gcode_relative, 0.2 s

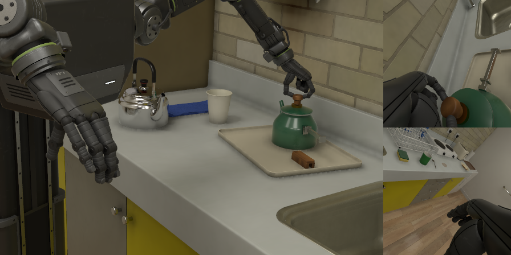R 445 -387 337, 0 0 -100, 100 0 0, 81, tips 13 -10 103, 18 89 104, 3 90 105, -11 90 102, -24 88 86. L 262 746 142, 0 1 -100, -95 -31 0, 14, tips 14 -21 90, 16 -57 91, 6 -38 53, -8 -35 47, -18 -35 43. Base. Camera 946 -929 626, -50 80 -31, 84 54 4

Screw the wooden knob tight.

T1 G91 G1 X-0.2 Y0.3 Z0.2
T2 G91 G1 X2.7 Y-0.1 Z-0.2 A-0.3 B-0.3 C-16.3 S0.0
T2 M100 (thumb) -0.1 3.4 1.8
T2 M100 (index) -0.4 -3.4 2.1
